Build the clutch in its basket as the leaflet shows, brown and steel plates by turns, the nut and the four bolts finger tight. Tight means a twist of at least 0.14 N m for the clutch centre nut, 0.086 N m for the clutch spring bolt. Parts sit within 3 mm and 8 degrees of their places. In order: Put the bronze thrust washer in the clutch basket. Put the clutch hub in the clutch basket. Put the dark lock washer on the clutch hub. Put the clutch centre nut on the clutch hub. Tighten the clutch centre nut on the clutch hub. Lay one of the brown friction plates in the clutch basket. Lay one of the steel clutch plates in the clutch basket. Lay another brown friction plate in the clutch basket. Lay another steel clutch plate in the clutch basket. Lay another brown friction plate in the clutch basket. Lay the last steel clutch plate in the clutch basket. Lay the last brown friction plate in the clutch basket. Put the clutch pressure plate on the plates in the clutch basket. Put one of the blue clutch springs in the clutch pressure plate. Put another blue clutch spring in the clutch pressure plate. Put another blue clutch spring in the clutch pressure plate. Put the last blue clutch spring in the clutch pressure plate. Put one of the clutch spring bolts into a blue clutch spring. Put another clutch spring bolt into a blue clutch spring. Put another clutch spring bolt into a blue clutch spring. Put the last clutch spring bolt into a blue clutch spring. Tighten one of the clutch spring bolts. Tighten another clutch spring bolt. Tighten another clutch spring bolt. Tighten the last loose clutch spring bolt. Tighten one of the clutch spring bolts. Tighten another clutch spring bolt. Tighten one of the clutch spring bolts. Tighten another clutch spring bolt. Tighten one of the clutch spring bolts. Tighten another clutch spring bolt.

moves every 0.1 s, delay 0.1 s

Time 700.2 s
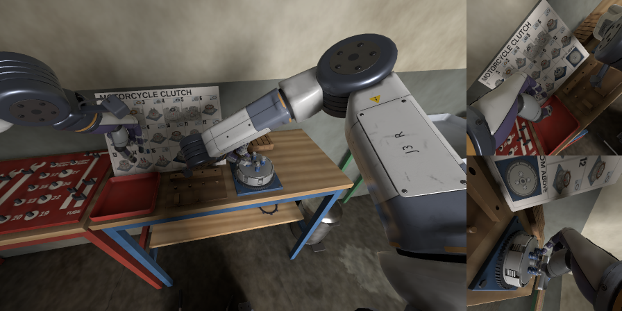C541 R512594355576564510493493599009t515529624i515564625m506543569r490541563l478540557e548521322 L437569331500600500492500400011t515472624i515434626m507457574r490460566l478461559e369532255

Rm500500502r500500502
Rm500501502r500500502
hold
Rl501499501
R500498500m500501501
R500495500
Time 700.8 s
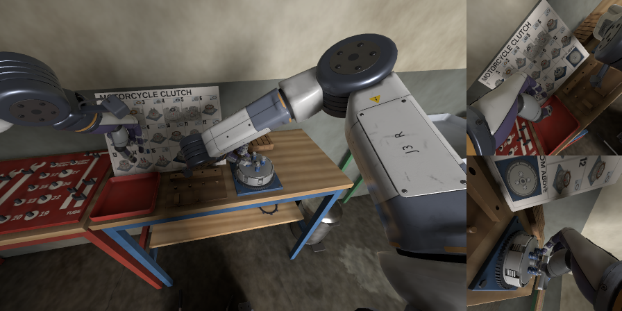C541 R512594355576564510493493599009t515529624i516564626m507543573r490540566l479539559e548521322 L437569331500600500492500400011t515472624i515434626m507457574r490460566l478461559e369532255

R500493500500498500500
R500492499500495500500
R500493498500492500500
R500494498500490500500
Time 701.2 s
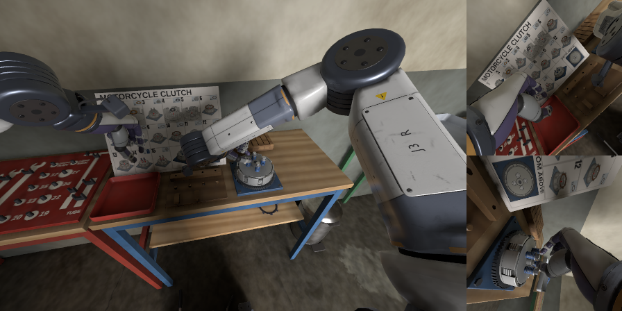C541 R512591355576564513490492599010t515529624i516564626m507544574r490540566l479539560e550519321 L437569331500600500492500400011t515472624i515434626m507457574r490460566l478461559e369532255

R500495498500488500500
R501497499500487500500
R503499503500495500500
R507500510500508500500
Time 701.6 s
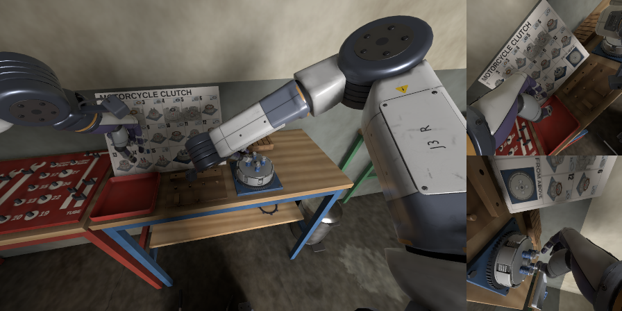C541 R512589354573564525474493596010t515529624i516564626m507544574r490540566l479539560e555516319 L437569331500600500492500400011t515472624i515434626m507457574r490460566l478461559e369532255

R510503516500519500500
R512505521500525500500
R511507518500522500500
R507509511500513500500
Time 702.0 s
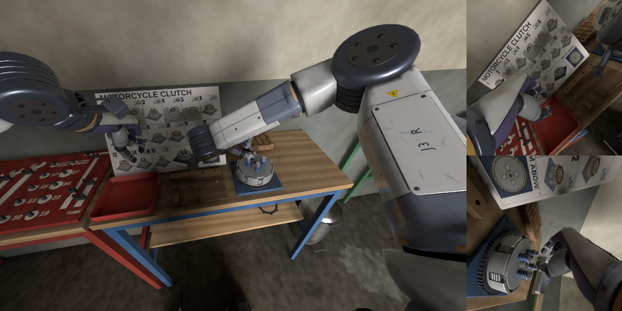C541 R517591361576564505500493600010t515529624i516564626m507544574r490540566l479539560e551521322 L437569331500600500492500400011t515472624i515434626m507457574r490460566l478461559e369532255

R503509504500506500500
R501507501
R500504500
R500502500
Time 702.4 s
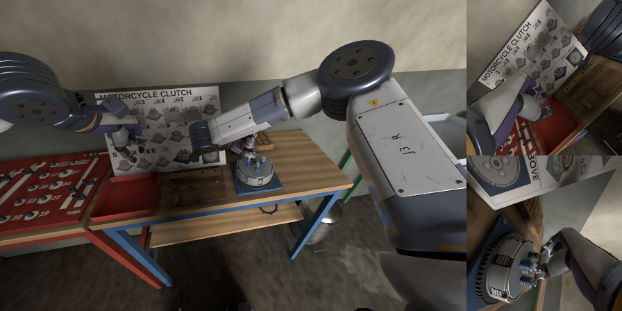C541 R518594362577564498508493599010t515529624i516564626m507544574r490540566l479539560e550523323 L437569331500600500492500400011t515472624i515434626m507457574r490460566l478461559e369532256

hold
hold
Rt501500501
hold
Rt502500501
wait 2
R500500500501499499500t501507500i500495500
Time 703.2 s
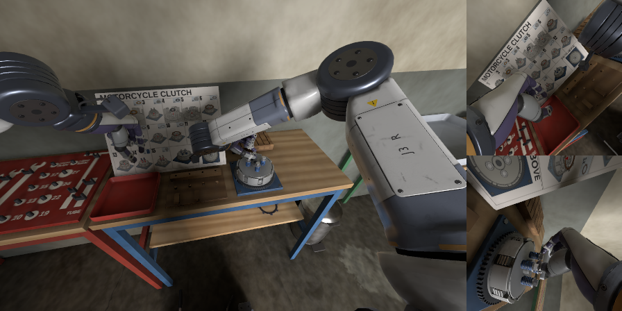C541 R518594362576564498508493599010t514529625i516564626m507544574r490540566l479539560e550523323 L437569331500600500492500400011t515472624i515434626m507457574r490460566l478461559e369532256

hold
Rt500507500i500494500
Rt501501499i501494500
Rt501510497i501492498r500500499
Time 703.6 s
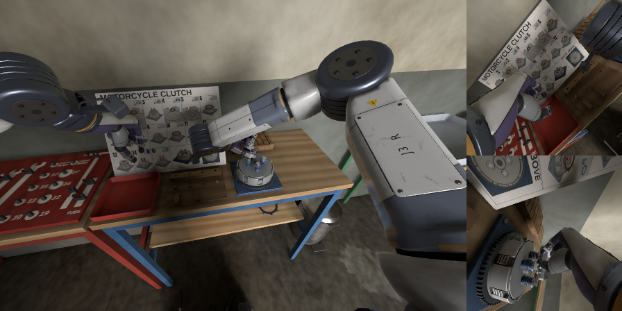C541 R518594362577564500507492599004t514533625i515560626m507544574r490540566l479539560e550523323 L437569331500600500492500400011t515472624i515434626m507457574r490460566l478461559e369532256

Rt504523491i504480491m500500497r500500497l500500498
Rt505535484i506469483
R500501501500501500500t506536482i507468481m500500497r500500497l501500497
R499501502500508500500m500500497r500500497l501501497
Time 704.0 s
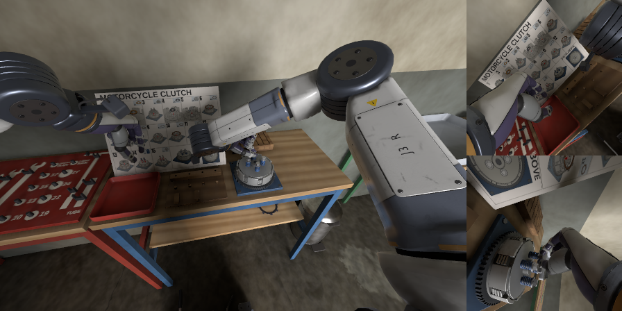C541 R518594362577564500507492599000t514536624i517557625m507544572r490540564l479539558e550523323 L437569331500600500492500400011t515472624i515434626m507457574r490460566l478461559e369532256

R500501503500516500500m500500497r500500497
R500501503500520500500t506532485i506472485m500500497r500500497l500500498
R500500503500519500500t507534483i506471484m500500497r500500497l500500498
R500500501500512500500t508536481i506470483m500500497l500500498
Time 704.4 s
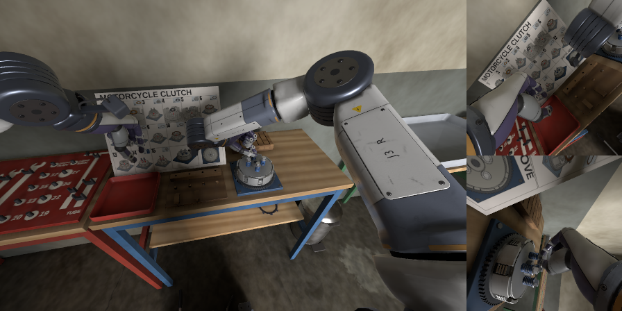C541 R518594363575564483529491595000t512536624i516556624m507544568r490540561l479539555e546526323 L437569331500600500492500400011t515472624i515434626m507457574r490460566l478461559e369532255

Rt509537481m500500497r500501497l500501498
Rt508534484i505473486m500500497l500501498
Rt509537481i506470483m500500497
Rm500501498r499501498l500501499
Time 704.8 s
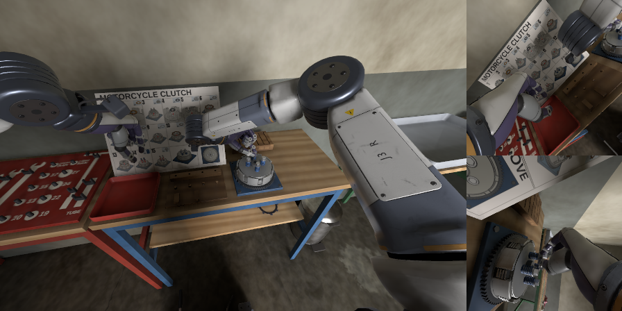C541 R518594363574564478536491593000t512536624i517556624m507544565r490541558l479540552e543528324 L437569331500600500492500400011t515472624i515434626m507457574r490460566l478461559e369532255

Rl500501499
Rt510537481i506471484r500501499
hold
hold
Rt505520493i503484494
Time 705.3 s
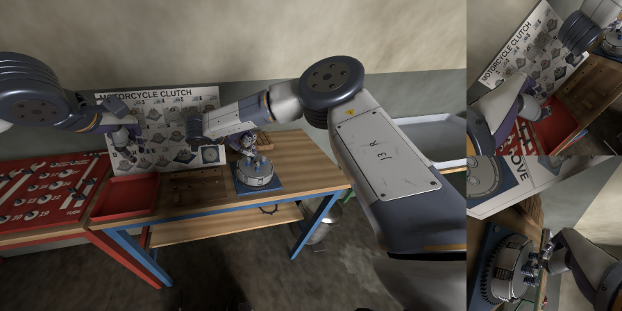C541 R518594363574564478536491593000t512535624i517556625m507545563r490542556l478541551e543528324 L437569331500600500492500400011t515472624i515434626m507457574r490460566l478461559e369532255

Rt499500500i500499500
Rt500498500i500502500
R500501500t500496500i499504500
Rt501493500i499506500m500500502r500499502l500499501
Rt503494500i499508500m500501504r500497503l501497503
Rt503497500i499507500m500500505r500499506l500498505
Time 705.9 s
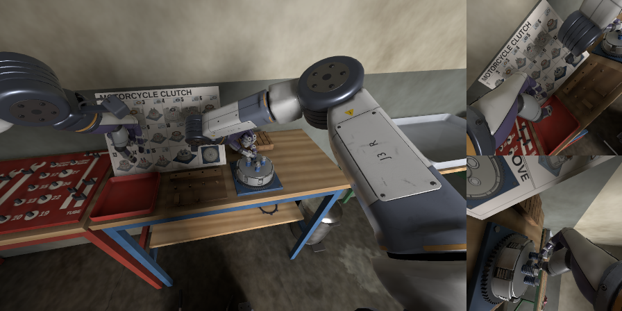C541 R518594363574564478536491593008t512530625i516562625m507545564r490541557l478541552e543528324 L437569331500600500492500400011t515472624i515434626m507457574r490460566l478461559e369532255

Ri499502500m500497506r500499504l500499503
Rt503500500i500499500m499497505r500499503l500500502
Rm499499504r500500502l500501503
Rm499501503r500500502
